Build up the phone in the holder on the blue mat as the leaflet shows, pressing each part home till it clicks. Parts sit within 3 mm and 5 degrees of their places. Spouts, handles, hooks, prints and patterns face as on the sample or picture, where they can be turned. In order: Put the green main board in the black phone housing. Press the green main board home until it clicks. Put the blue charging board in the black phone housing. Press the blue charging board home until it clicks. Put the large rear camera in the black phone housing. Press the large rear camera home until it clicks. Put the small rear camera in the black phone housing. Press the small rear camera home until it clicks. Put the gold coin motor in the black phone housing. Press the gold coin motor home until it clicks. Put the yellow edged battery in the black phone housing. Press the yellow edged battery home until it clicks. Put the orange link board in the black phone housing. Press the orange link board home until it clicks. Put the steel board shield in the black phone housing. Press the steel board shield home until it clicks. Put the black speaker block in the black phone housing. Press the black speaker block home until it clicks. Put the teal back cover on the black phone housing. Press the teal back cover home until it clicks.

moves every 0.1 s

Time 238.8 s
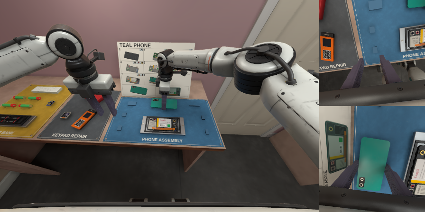C548 R504617356500600500491500400074e550531300 L444590315500600500600500495045e382538276 E500548

R500496500
R500492499
R499487493e504485499
R499484485
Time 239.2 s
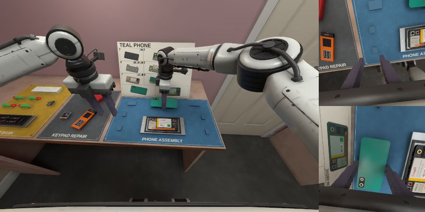C548 R504614355500600500491500400074e552527299 L444590315500600500600500495045e382538276 E500548

R499486473500499500500
R497490462499498500500
R497495457499497500500
R497500458
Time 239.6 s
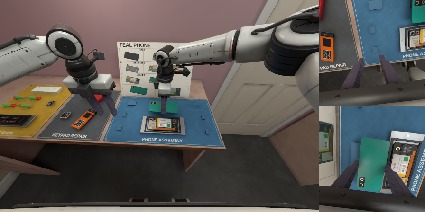C548 R503609340500600501494501400074e560516298 L444590315500600500600500495045e382538276 E500548

R497505465499498500500
R498509474
R499509485
R500508494
